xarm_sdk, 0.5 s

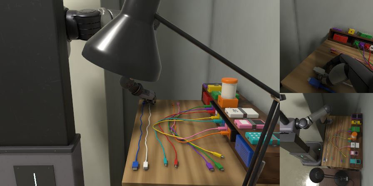R 341 -392 12, 58 -7 -81, -12 -99 0, 12, tips 13 22 105, 13 57 106, 5 36 62, -9 34 55. Base. Camera -808 -349 392, 96 1 -28, 0 -100 -1
arm.set_servo_cartesian([341.4, -391.7, 12.3, -179.9, -36.0, -7.1])
arm.set_gripper_position(125)
arm.move_thumb(12.7, 22.4, 104.6)
arm.move_index(12.8, 57.1, 105.8)
arm.move_middle(5.2, 36.4, 62.2)
arm.move_ring(-8.6, 34.2, 55.0)
base.move(0.0, 0.0, 0.0)

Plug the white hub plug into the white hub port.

arm.set_servo_cartesian([341.5, -391.5, 8.6, -179.8, -36.0, -7.6])
arm.set_gripper_position(37)
arm.move_thumb(12.8, 27.5, 104.6)
arm.move_index(12.8, 50.1, 105.8)
arm.move_middle(5.2, 36.5, 62.4)
arm.move_ring(-8.6, 34.2, 55.1)
base.move(0.0, 0.1, 0.0)
